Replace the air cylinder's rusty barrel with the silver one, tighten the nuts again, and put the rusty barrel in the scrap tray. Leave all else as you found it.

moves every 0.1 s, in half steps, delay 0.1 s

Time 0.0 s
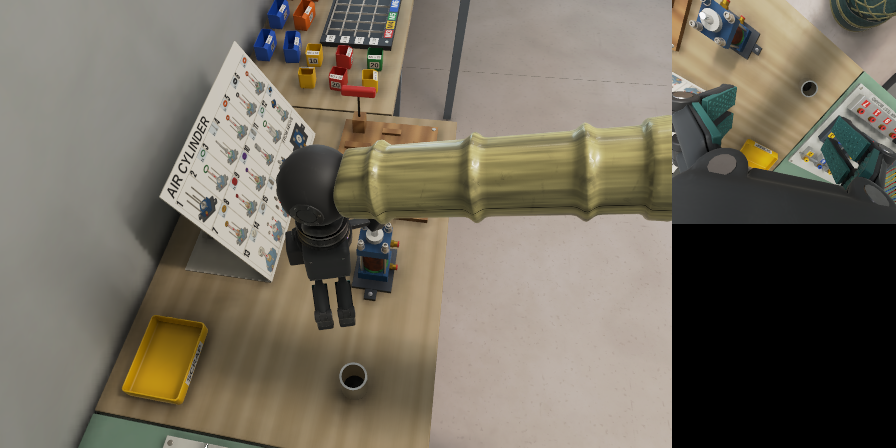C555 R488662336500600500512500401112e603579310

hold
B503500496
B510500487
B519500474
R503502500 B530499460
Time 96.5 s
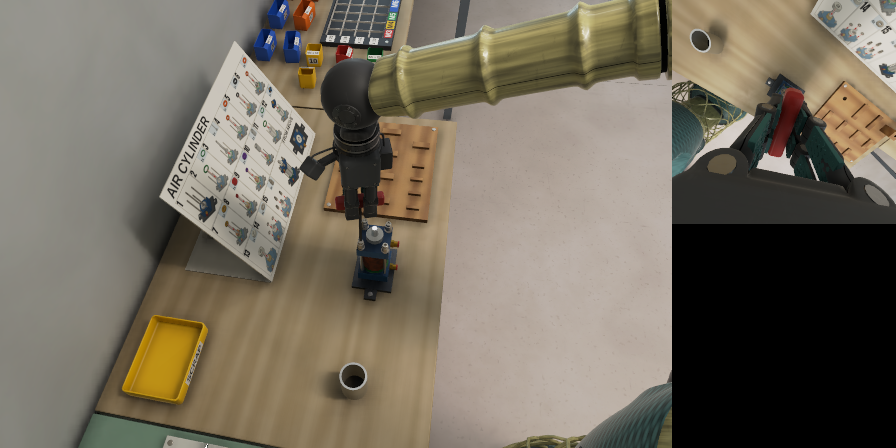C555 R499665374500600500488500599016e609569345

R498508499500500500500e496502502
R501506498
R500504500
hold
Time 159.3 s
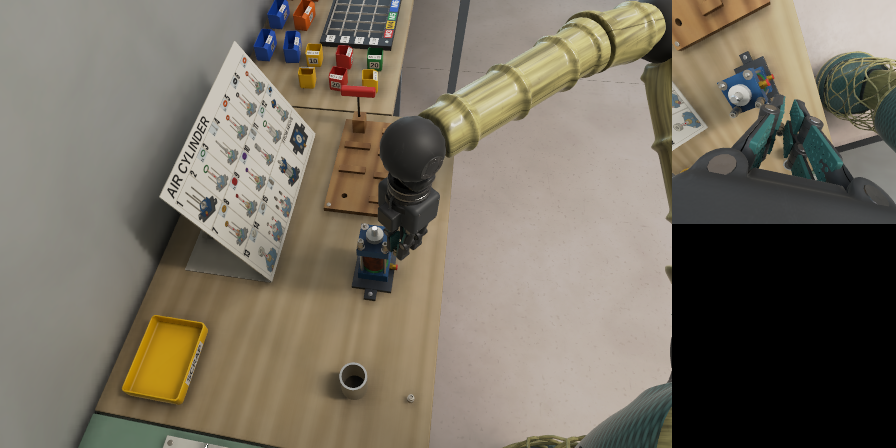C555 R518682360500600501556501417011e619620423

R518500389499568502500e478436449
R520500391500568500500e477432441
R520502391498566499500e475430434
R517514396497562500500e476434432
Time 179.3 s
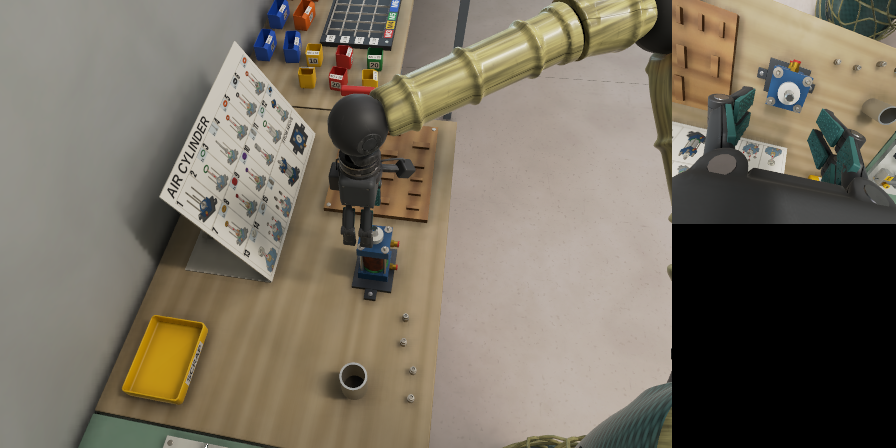C555 R500684379500600500482500402080e613613417

R500512500500500500488
R498524499
R498538499
R500544500e492516509
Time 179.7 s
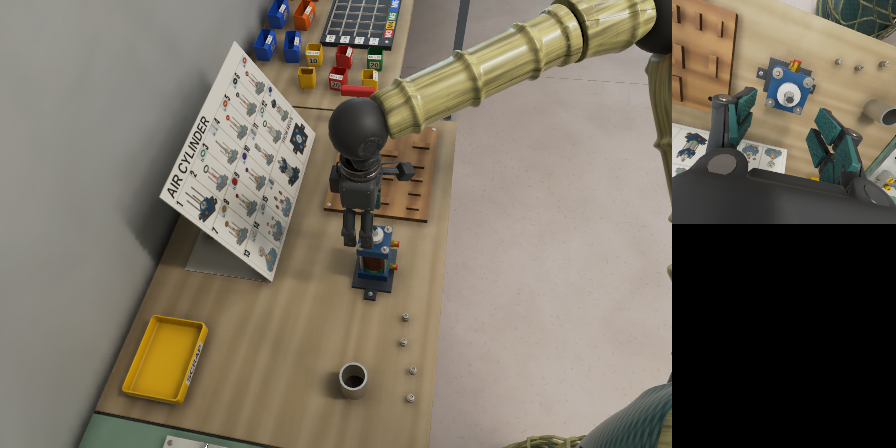C555 R499687379500600500482500402068e612614418

R501542498e494516510
R500536500e494512508
R500528500e493508505
R500522497e496508505
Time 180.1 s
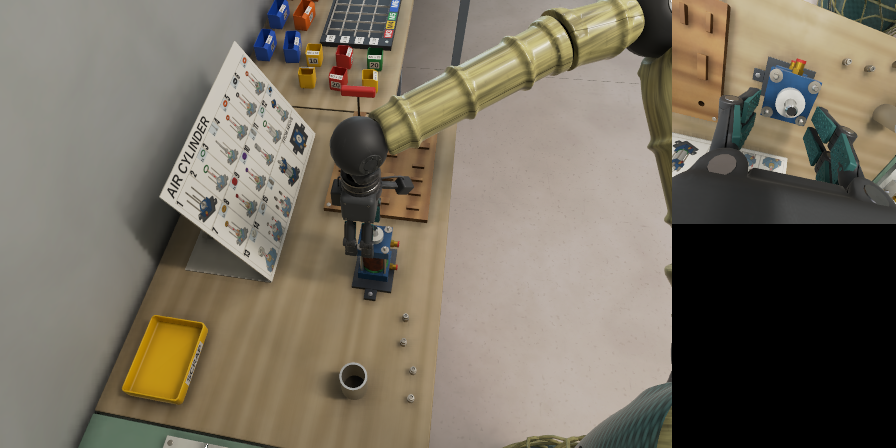C555 R499696380500600500482500402068e611617419

R501512498
hold
hold
hold
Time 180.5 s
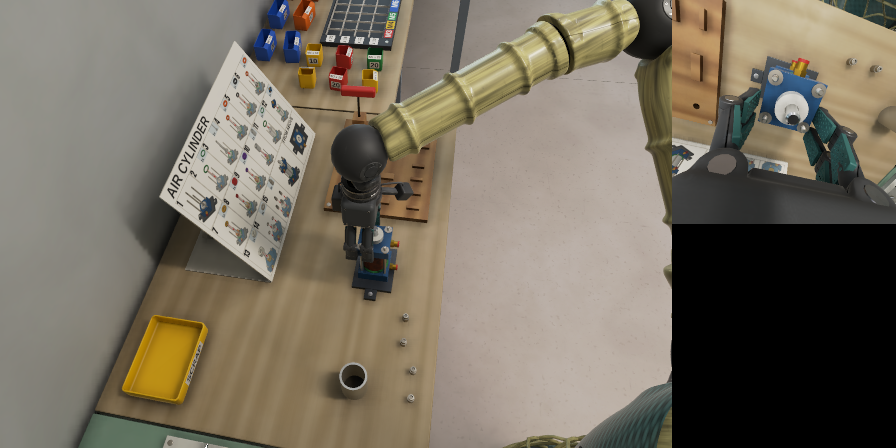C555 R500698379500600500482500402068e611618420

R498498499500500500491
hold
hold
R501500498500500500497
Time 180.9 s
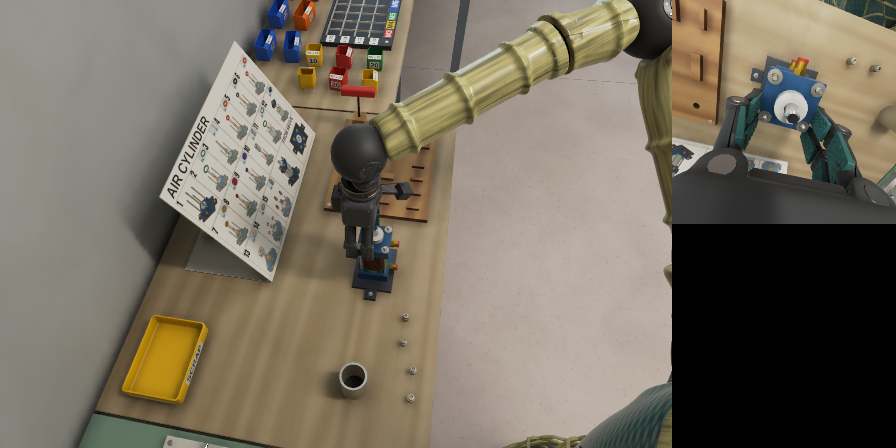C555 R499698379500600500482500402060e611618420

hold
hold
R500500500500500500508
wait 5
R498500499500500500490
hold
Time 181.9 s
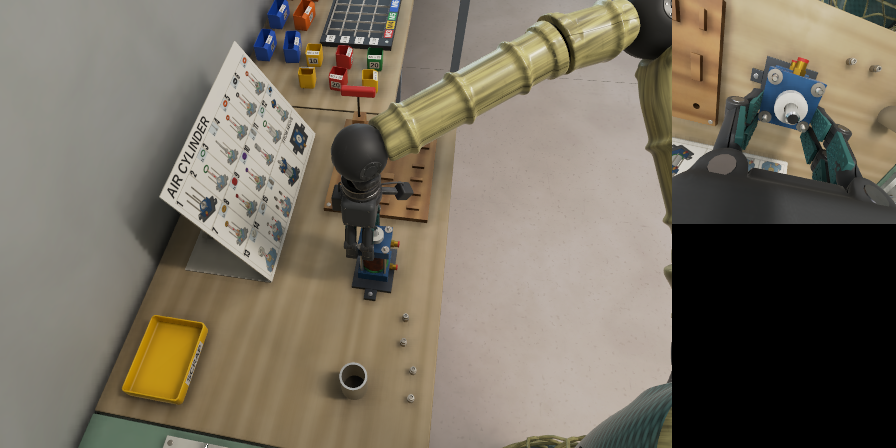C555 R499698379500600500482500402060e611618420

hold
hold
R500494500
R500482500
R501470498
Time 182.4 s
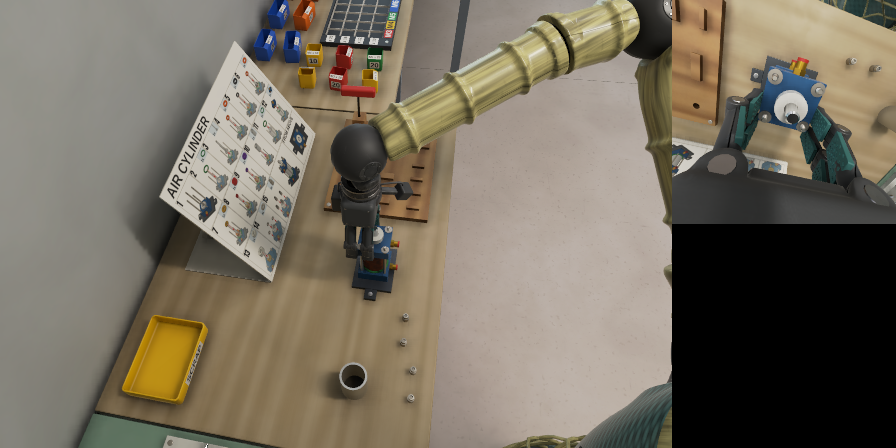C555 R499698379500600500482500402060e611617419

R501464498
R498466499
R498466499
R500462500e504492495
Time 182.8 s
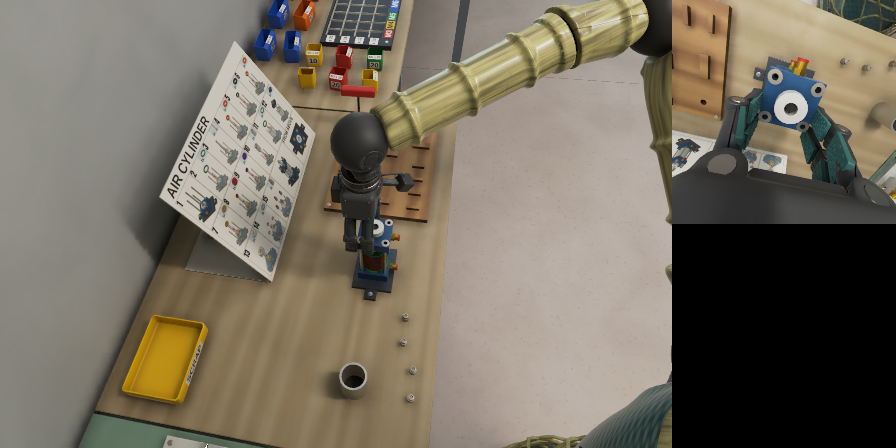C555 R499691379499600500482500402060e612615418

R501452498e505492497
R498452487
R490458468
R484472439
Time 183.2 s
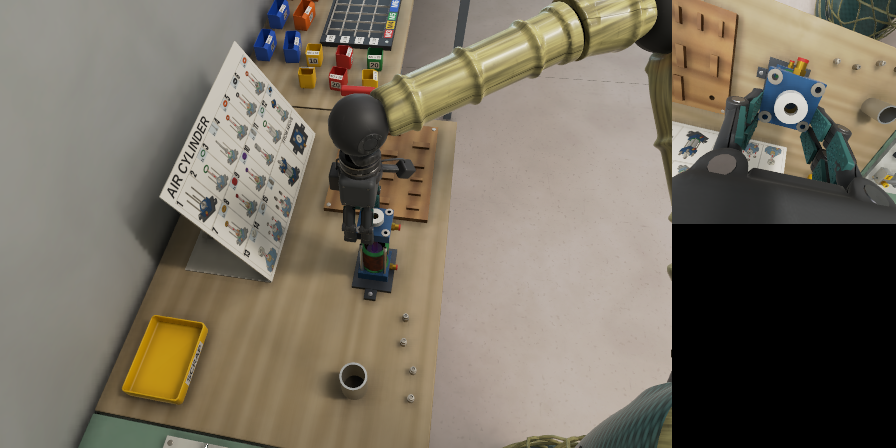C555 R499682378499600500482500402060e612611415

R476486411e456472462
R473500396e443474459
R472512392e440476456
R477536410e443488465
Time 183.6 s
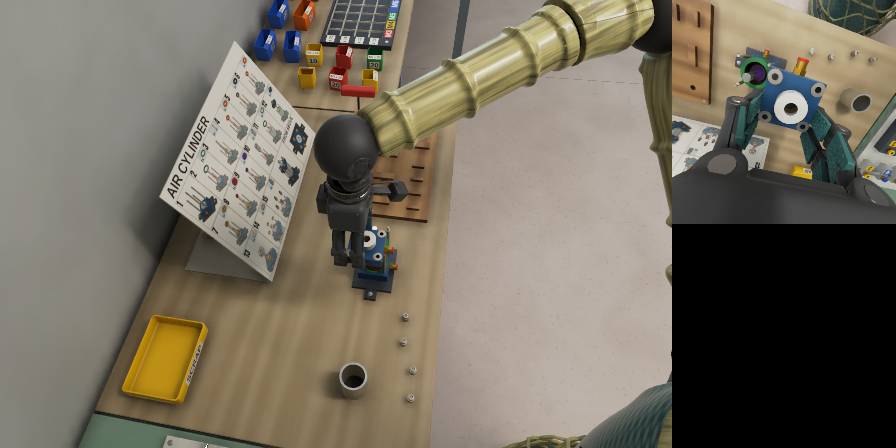C555 R494680359500600500482500402060e601605406

R484570439e449506483
R492598469e457520500
R498610490e464528511
R501610498e467532514
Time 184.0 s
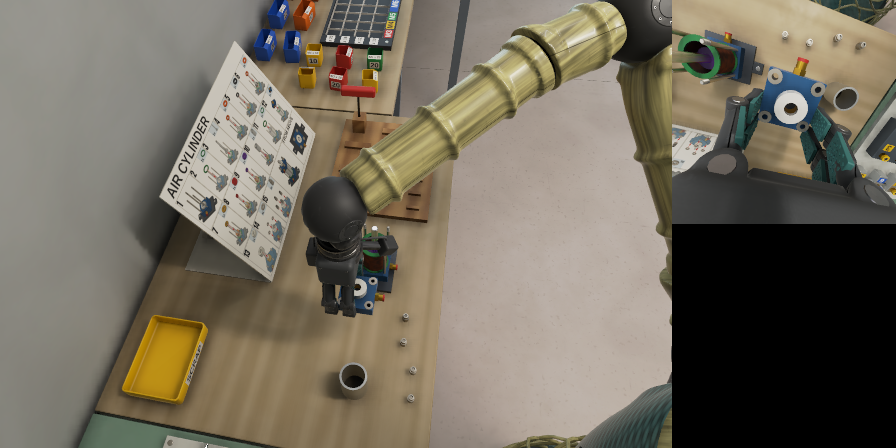C555 R491696347500600500482500402060e591608405

R502604501500500500500e466532513
R502586501e469528508
R502562501e478520505
R501538498e486512504
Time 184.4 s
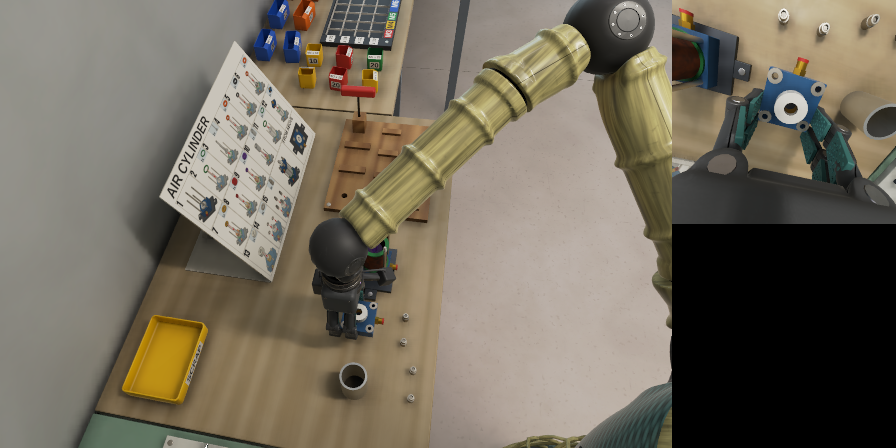C555 R491717347500600500482500402060e585614407

R501522498e490508502
R500510500
R500504500
R500500500
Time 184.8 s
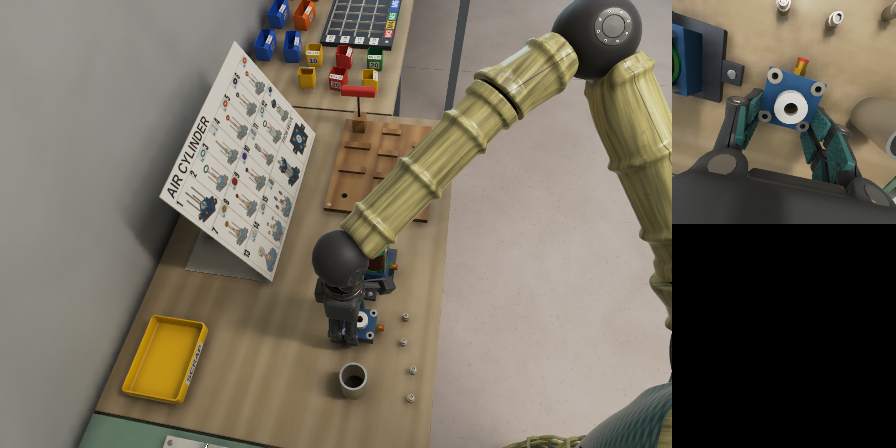C555 R491721347500600500482500402060e584615407

hold
hold
R500502500500500500516
hold
hold
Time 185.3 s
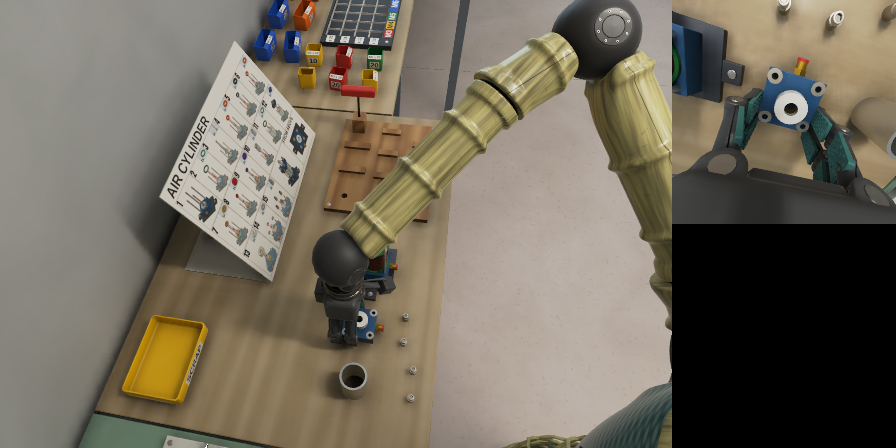C555 R491722347500600500482500402076e584615407

hold
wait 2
R500482500500500500494
R501460498
R501432498e524480494
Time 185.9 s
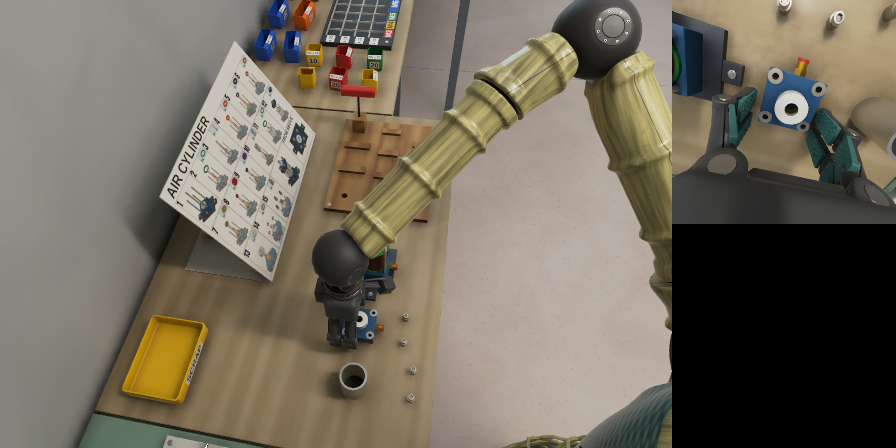C555 R491719347500600500482500402071e585613407

R498414499e529476493
R500402500e532474490
R500394500e533472489
R503392505500496500500e533476492
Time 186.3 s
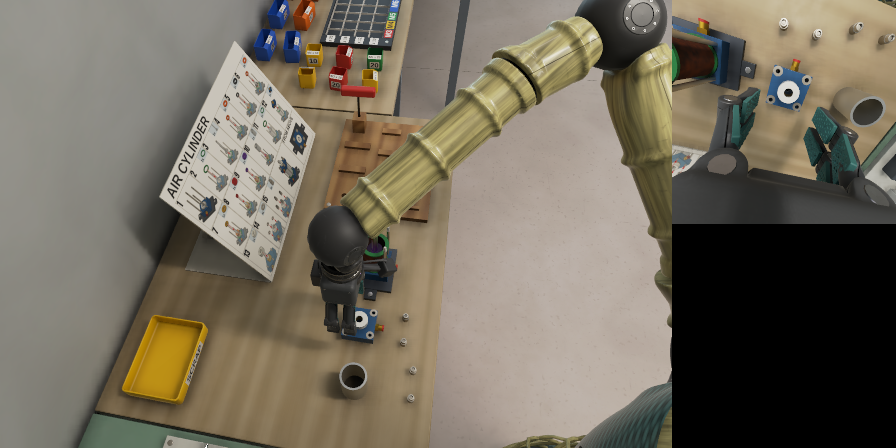C555 R491700347500600500482500402070e593608405

R507402516501486498500e536484501
R522438548501464498500e544512532
R536474581500442500500e556542561
R543496600498430499500e564558573
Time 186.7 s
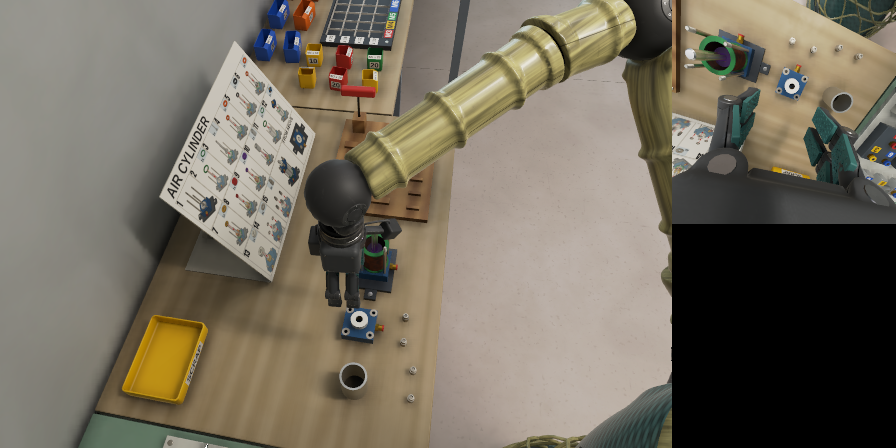C555 R494683354500600501501501400070e603610411

R545504599500430500500e563562567
R538510585500436500500e557556557
R532520570501446498500e543550545
R519530545501468498500
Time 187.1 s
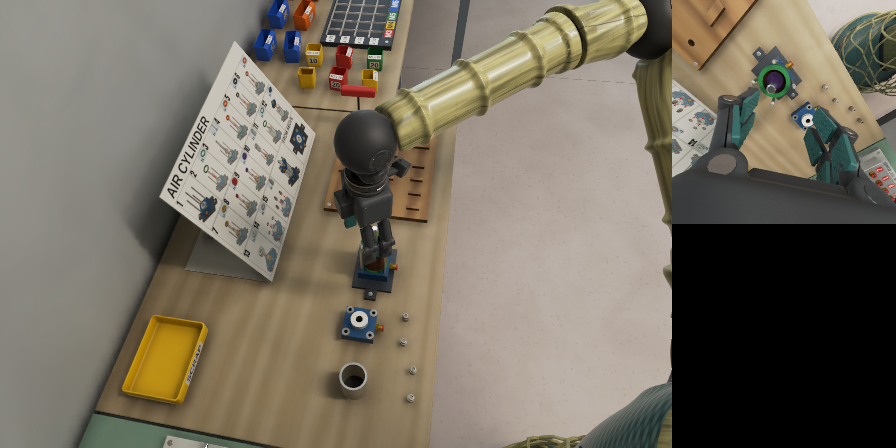C555 R503684374499600499548500412070e615622424

R507536516501488498500
R500522500501496498500
R500506497
hold
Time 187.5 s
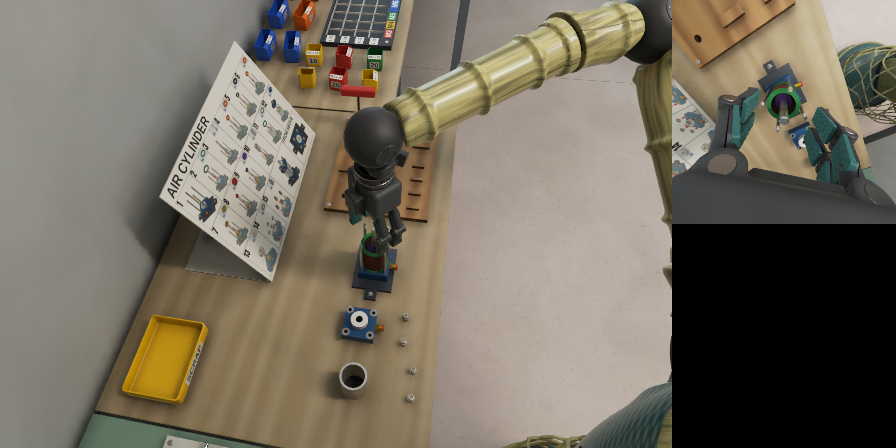C555 R505689378500600500557500418070e615625426

hold
hold
hold
R500516500
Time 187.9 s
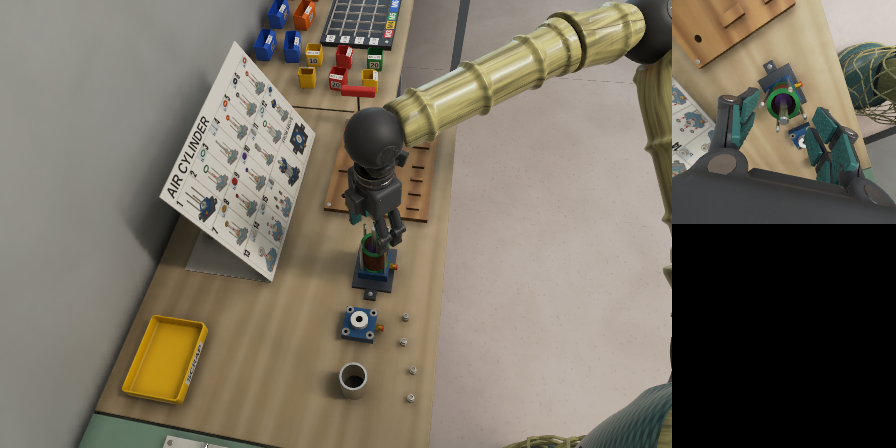C555 R505689378500600500557500418070e616625426

R500532500
R500538500
R500536497e497516510
R500534497e497518510
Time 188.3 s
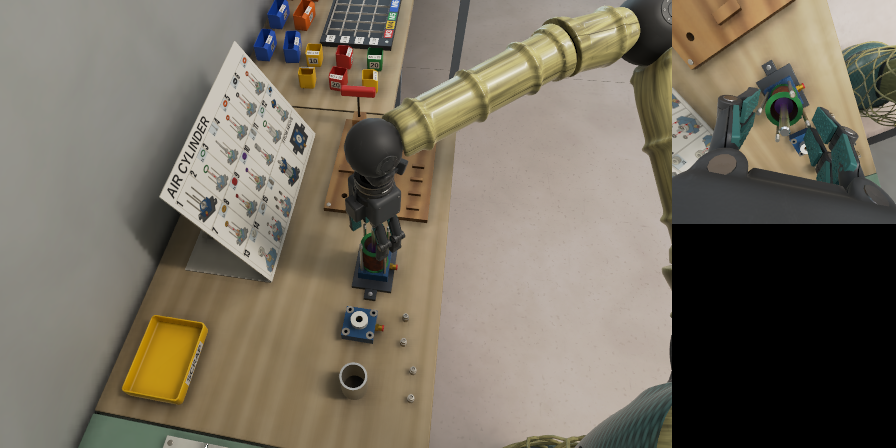C555 R505697378500600500557500418070e615627427

R500530500
R500516500
hold
hold
